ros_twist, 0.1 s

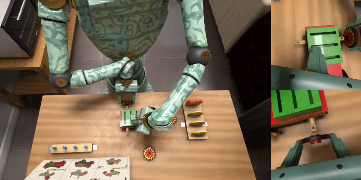R 328 -62 43, 52 -12 -84, -21 -98 0, 63. L 458 -55 90, -27 -46 -84, -87 50 1, 0. Base. Camera 644 -105 885, -40 11 -91, 24 97 1

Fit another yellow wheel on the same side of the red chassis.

right_twist: {linear: {x: 0.000, y: 0.000, z: 0.000}, angular: {x: -0.01, y: -0.03, z: -0.01}}
right_gripper: {position: 0.053}
left_twist: {linear: {x: 0.000, y: 0.000, z: 0.000}, angular: {x: 0.00, y: 0.00, z: 0.00}}
left_gripper: {position: 0.000}
cmd_vel: {linear: {x: 0.000, y: 0.000}, angular: {z: 0.00}}
